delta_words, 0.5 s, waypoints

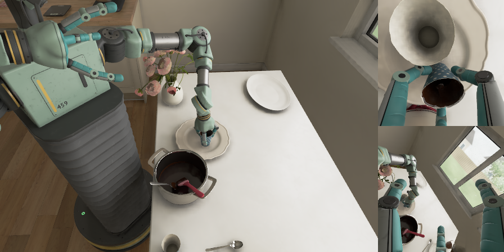R -182 247 483, 80 22 56, 60 -21 -77, 142, tips 0 -82 147, 71 41 147, -71 41 147. L 86 865 722, 12 99 2, 92 -12 38, 45, tips 0 31 146, 26 -14 146, -28 -15 146. Camera 919, 0 73 68, 100 0 0

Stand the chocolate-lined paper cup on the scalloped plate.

R right 0 tipaway 0 L up 1 open 9t500505500i504497500m496497500
